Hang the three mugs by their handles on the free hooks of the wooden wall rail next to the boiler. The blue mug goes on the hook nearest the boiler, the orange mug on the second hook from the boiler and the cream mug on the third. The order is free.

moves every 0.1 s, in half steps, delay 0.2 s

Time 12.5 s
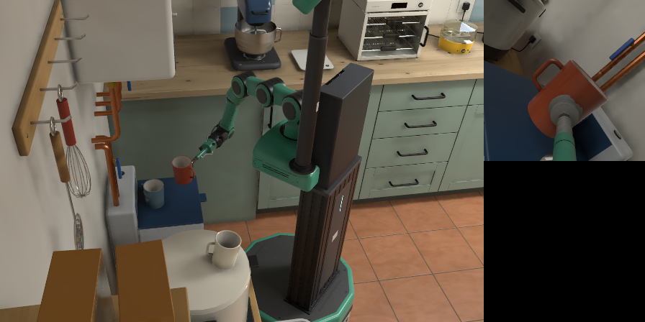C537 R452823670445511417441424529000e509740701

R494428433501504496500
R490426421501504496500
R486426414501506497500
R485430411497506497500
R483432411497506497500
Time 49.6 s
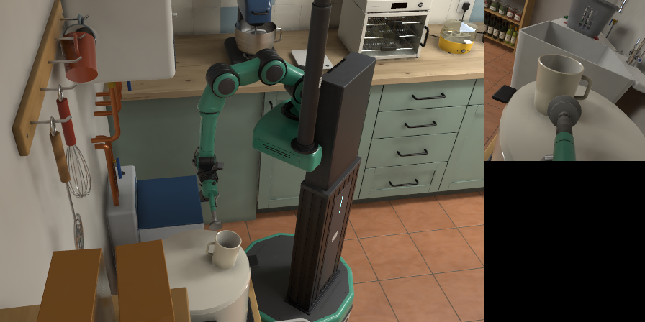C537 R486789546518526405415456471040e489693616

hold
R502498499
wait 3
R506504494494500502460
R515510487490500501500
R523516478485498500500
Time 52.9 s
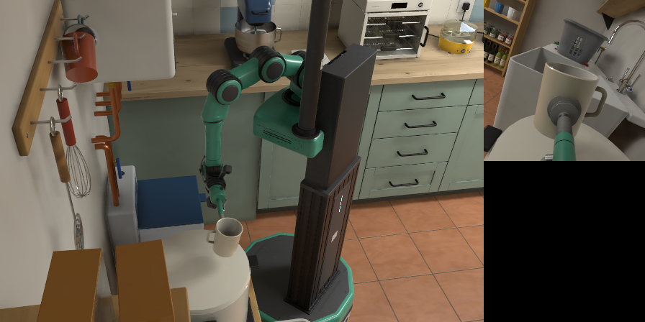C537 R493779533518510402415451479000e491694605

Re499498503
hold
hold
R502488499500502500500
R497474497499502503500
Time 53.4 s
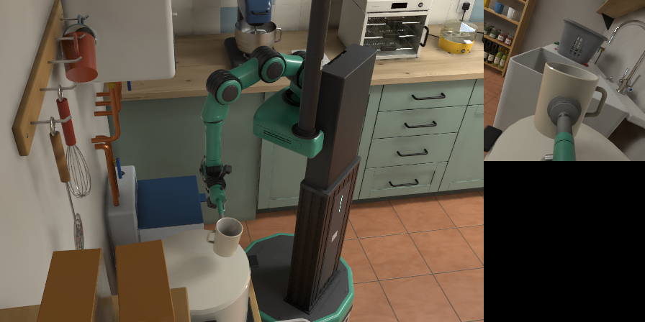C537 R493779533518509402415451480000e491693605

R487460492499504504500
R472454486498504507500
R450458476498506513500
R429470466497508518500
R410482461498514521500
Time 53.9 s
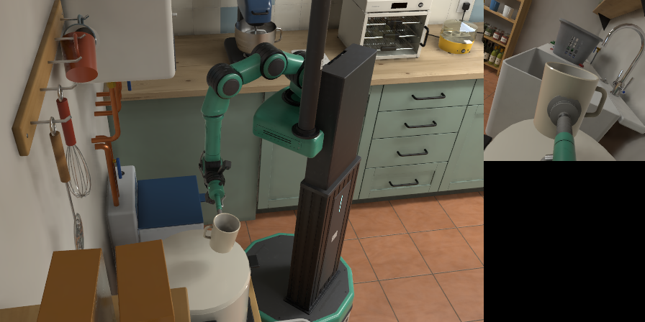C537 R489771531515509402417448482000e492685604

R406488460500518525500
R407486464502522527500
R415480468502524527500
R427472475504528526500
R440462481504528526500
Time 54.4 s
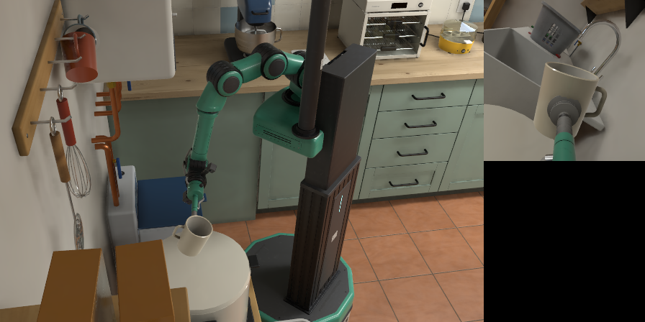C537 R468767522501511401426433492000e492685603

R452452488506530525500
R460444492507530523500
R467434496507530521500
R474426498507530521500
R481418500508532518500
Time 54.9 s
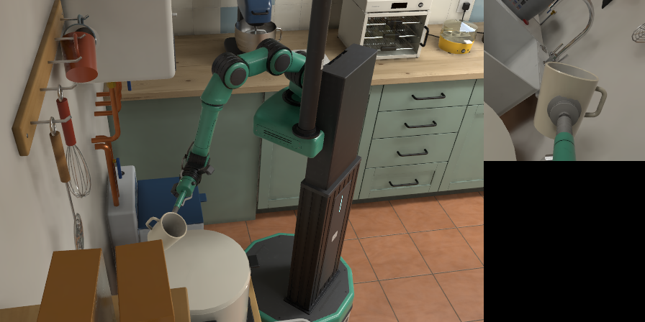C537 R452757518473512404443418505000e496675600

R488408502507532517500
R495400504507532517500
R497394505507532517500
R501392504506530513500
R503392503505528511500
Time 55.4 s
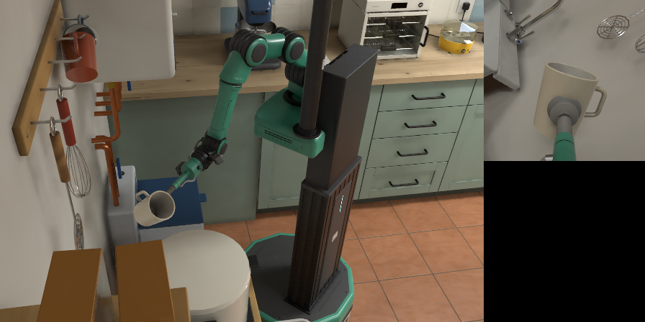C537 R448734519446512417460409513000e510655597

R505392503505526511500
R507392502505526511500
R506390500505526509500
R504392501504524507500
R503392497504522507500
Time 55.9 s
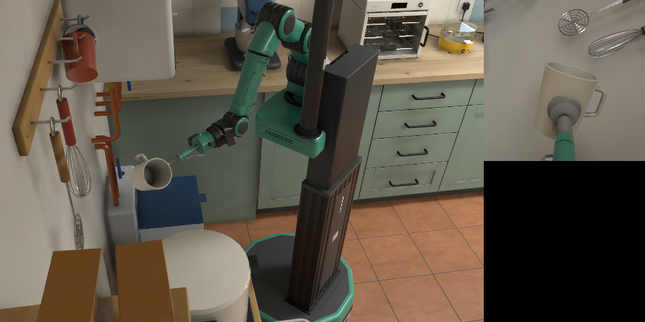C537 R451704520424509435475405516000e532633603

R500394494504522507500
R498392488502522508500
R495394483502520508500
R487396477502520508500
R478400471502518508500
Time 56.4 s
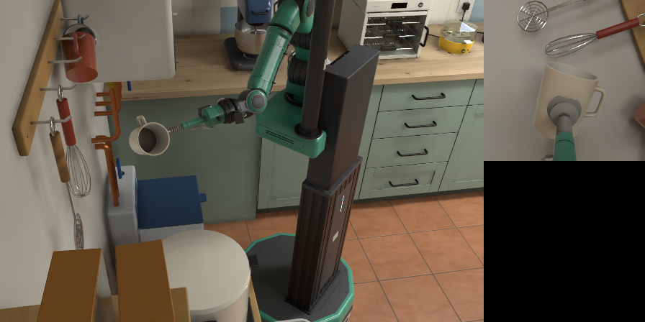C537 R452678519413507451483403517000e541626608

R468408464502516508500
R459420463502514508500
R455438464500512508500
R456452472500508506500
R463466482499504504500
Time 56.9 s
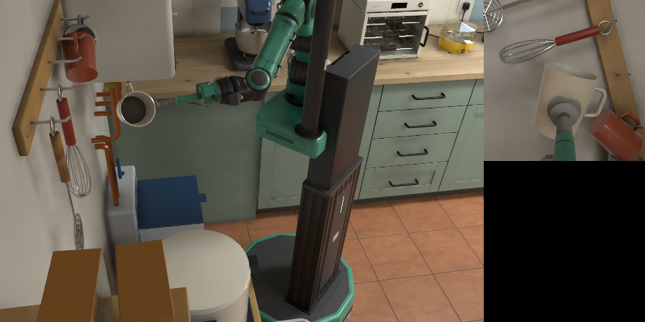C537 R446651510406502466492402517000e540629601

R472474492501502504500
hold
hold
R496500499
hold
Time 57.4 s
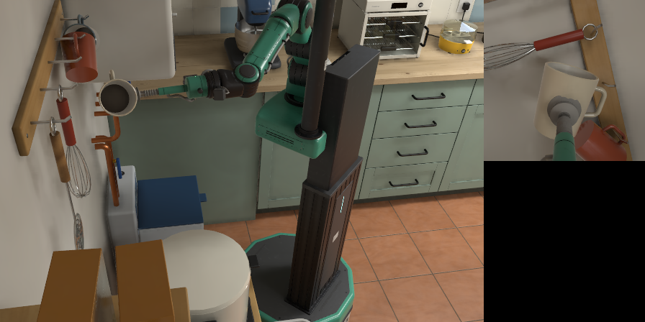C537 R440645507405499469496401516000e537631598

hold
R496500499501502502500
R491494497
R484484495
R474472496
R465464494
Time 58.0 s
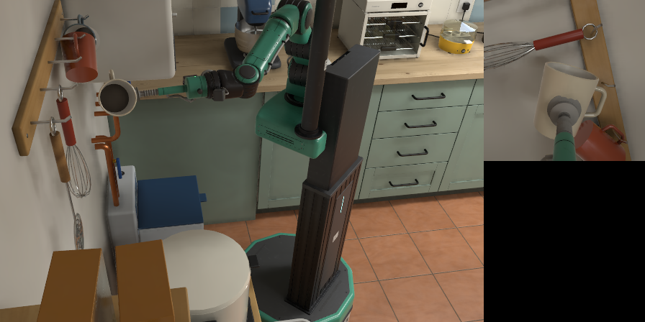C537 R439644507405498470497401516000e537632597

R462460493
R464462492
R469468495499500503500
R475478495
R478486496
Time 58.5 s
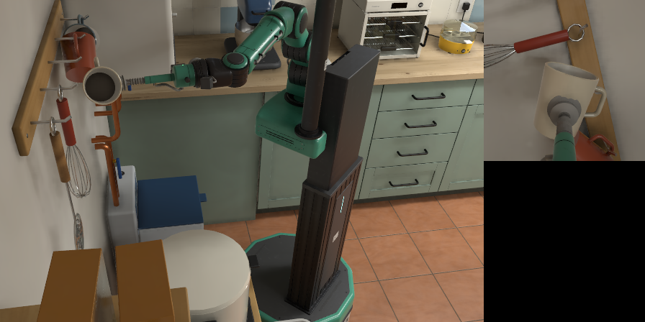C537 R431635505405499470496401516000e533635595

R480492496
R480496496
R482500495
R482502495
R482504497
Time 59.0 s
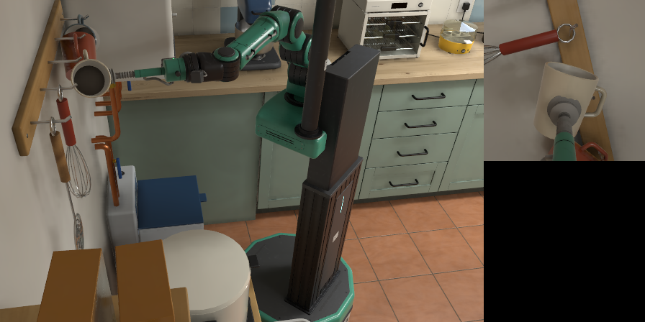C537 R427632504405498470497401516000e530637593

R480504498
R481504500
R483506499
R483508499
R482508497
